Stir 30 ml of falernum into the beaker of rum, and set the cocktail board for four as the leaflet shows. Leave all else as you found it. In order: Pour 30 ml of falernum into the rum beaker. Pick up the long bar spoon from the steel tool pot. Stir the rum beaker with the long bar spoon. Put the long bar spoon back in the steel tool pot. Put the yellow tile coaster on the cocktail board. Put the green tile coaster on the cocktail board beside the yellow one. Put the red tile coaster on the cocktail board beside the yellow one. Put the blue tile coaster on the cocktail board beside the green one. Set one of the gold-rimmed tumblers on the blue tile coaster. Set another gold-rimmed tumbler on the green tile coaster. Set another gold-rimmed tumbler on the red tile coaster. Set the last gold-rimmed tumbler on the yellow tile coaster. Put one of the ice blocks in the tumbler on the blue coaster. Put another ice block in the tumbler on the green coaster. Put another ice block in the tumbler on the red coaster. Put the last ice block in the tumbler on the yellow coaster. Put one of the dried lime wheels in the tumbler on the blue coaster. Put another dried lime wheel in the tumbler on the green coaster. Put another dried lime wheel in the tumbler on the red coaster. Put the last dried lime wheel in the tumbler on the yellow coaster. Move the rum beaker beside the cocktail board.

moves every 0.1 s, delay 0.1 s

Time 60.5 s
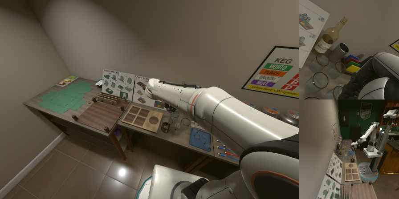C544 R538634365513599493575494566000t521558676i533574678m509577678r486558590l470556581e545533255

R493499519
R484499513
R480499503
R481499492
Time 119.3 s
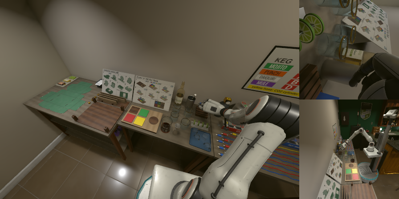C544 R630671408532554578407500538065t521508676i521625678m509562605r486558594l470556584e590560295

hold
R499499500
R498499500
hold
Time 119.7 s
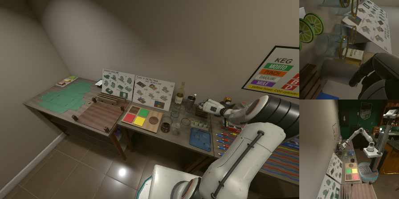C544 R629671408532554578407500538065t521508676i521625678m509562605r486558594l470556584e590559295

R498499499
hold
hold
R502504505
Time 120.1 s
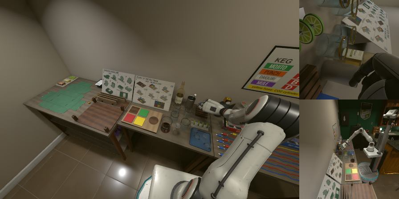C544 R629671408532554578407500538065t521508676i521625678m509562605r486558594l470556584e590559295

R504511511
R507519519
R510523524500500500500
R510525524
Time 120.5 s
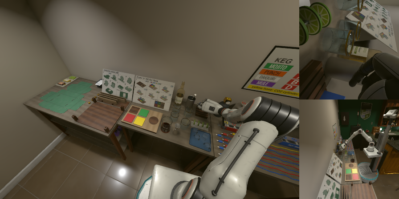C544 R631678415532554578407500538065t521508676i521625678m509562605r486558594l470556584e593565299

R509522522
R507516516
R504509510
R502503504
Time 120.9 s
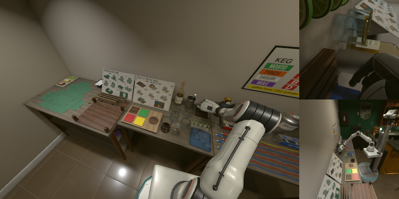C544 R635687423531555577407500537065t521508676i521625678m509562605r486558594l470556584e597576307

R500500501
hold
hold
Rt500503500i500498500
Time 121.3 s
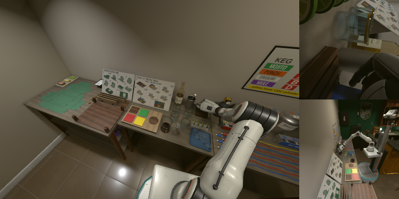C544 R635688424532555578407500538065t521508676i521625678m509562605r486558594l470556584e598578308

Rt500505500i500495500
Rt500505500
Rt500505500i500495500
Rt500505500i500495500
